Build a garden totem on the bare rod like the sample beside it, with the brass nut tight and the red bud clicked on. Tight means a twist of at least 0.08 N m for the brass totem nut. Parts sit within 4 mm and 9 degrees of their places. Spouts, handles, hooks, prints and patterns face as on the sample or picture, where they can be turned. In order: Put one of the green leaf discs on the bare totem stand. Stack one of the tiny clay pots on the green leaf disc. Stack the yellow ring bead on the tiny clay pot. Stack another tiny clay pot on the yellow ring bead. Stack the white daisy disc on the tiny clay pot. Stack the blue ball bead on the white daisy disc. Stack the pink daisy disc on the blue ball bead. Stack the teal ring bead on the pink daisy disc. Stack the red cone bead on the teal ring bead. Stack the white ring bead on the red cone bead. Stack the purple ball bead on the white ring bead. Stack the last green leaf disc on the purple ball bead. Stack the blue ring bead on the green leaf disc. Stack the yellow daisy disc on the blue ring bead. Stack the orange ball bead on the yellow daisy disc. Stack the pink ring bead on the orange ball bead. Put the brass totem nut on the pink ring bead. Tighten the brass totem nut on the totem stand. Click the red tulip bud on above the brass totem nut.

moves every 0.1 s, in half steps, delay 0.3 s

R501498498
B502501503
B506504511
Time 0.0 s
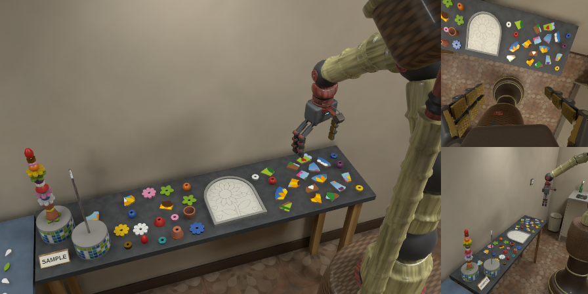C540 R572737528500600500584500554132e599609445

B512508522
B519513532
B524517542
B529520551
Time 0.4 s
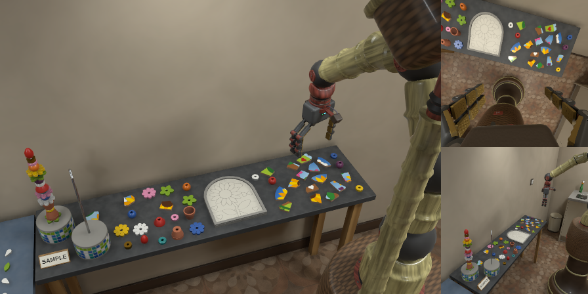C540 R568737528499600500583501555132e597609446

B533523559
B536526565
B539529569
B540530572
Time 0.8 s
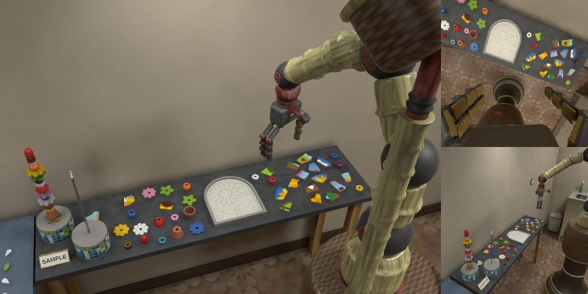C540 R535737525500600500574500568132e576609449

B541530573
B540529572
B539528569
B536527565
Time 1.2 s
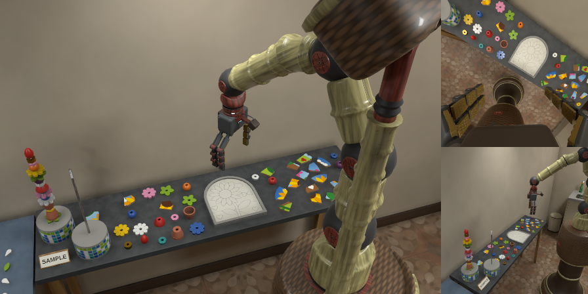C540 R493737513500600500558500582132e549609447

B533524559
R504496498 B529521552
B524517543
B519513533
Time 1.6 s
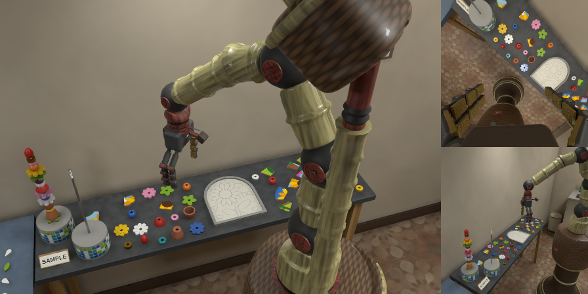C540 R461737497500600500543500590132e531609442

B513509523
B507504512
hold
hold
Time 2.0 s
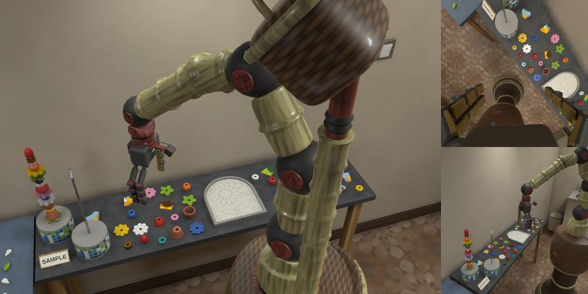C540 R440737481500600500531500595132e513609434

hold
hold
R496500502
R487506518503498508500
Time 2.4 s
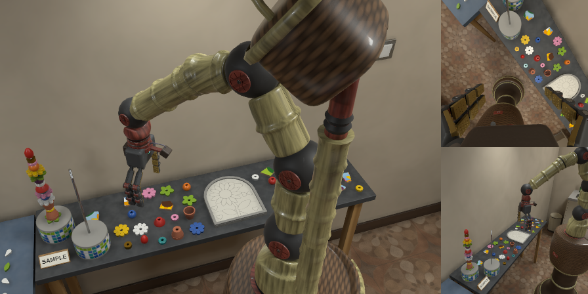C540 R439737481500600500531500595132e513609434

R473512537507494517500
R460520558507490525500
R448526572508488531500
R443530578508488533500
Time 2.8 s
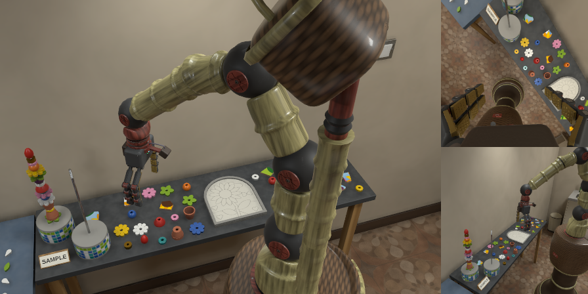C540 R437738483496600501530500596132e512610435

R440528578507488535500
R440528578508490536500
R443528578508490536500
R443528578508488536500
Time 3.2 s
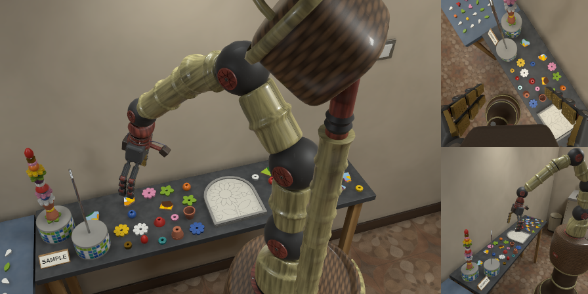C540 R424745500472596505520501598132e506614445

R443526578508490536500
R448524572507490535500
R455520561505490531500
R465514546503494524500
